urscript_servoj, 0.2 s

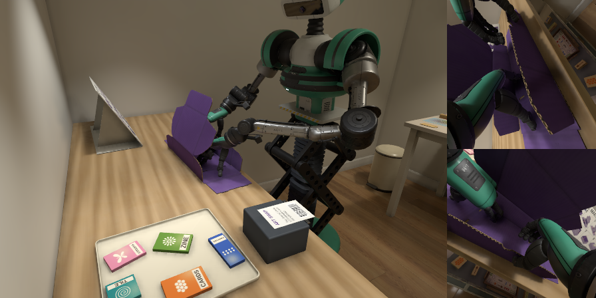R joints 18 34 -44 126 -3 -77 52, 448 -87 66, 22 1 -98, 97 5 22, 49, tips 13 14 124, 21 77 125, 4 78 125, -12 78 122, -27 80 109. L joints 44 42 -64 102 46 -41 -31, 512 66 14, 47 8 -88, -22 97 -3, 96, tips 15 15 120, 24 -109 123, 6 -107 125, -10 -40 66, -21 -39 59. Torso joints 294. Base. Camera 857 894 475, -40 -83 -39, -90 43 1
servoj([0.3223, 0.5892, -0.7664, 2.1956, -0.0529, -1.3382, 0.8999]) # right
rq_move(126) # right
set_thumb([0.013, 0.014, 0.124]) # right
set_index([0.021, 0.077, 0.125]) # right
set_middle([0.004, 0.078, 0.125]) # right
set_ring([-0.012, 0.078, 0.122]) # right
set_little([-0.027, 0.080, 0.109]) # right
servoj([0.7720, 0.7369, -1.1091, 1.7826, 0.8061, -0.7118, -0.5371]) # left
rq_move(0) # left
set_thumb([0.015, 0.015, 0.120]) # left
set_index([0.024, -0.109, 0.123]) # left
set_middle([0.006, -0.107, 0.125]) # left
set_ring([-0.010, -0.040, 0.066]) # left
set_little([-0.021, -0.039, 0.059]) # left
set_torso([0.294])
set_base([0.000, 0.000, 0.0000])

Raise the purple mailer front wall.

servoj([0.4193, 0.5258, -0.7502, 2.0738, 0.0646, -1.3813, 0.8512]) # right
rq_move(171) # right
set_thumb([0.016, 0.025, 0.123]) # right
set_middle([0.004, 0.077, 0.125]) # right
set_ring([-0.012, 0.079, 0.122]) # right
servoj([0.7771, 0.7311, -1.1213, 1.7706, 0.8116, -0.7268, -0.5506]) # left
set_thumb([0.016, 0.016, 0.120]) # left
set_index([0.031, -0.109, 0.122]) # left
set_middle([0.006, -0.106, 0.125]) # left
set_base([0.000, 0.000, 0.0004])
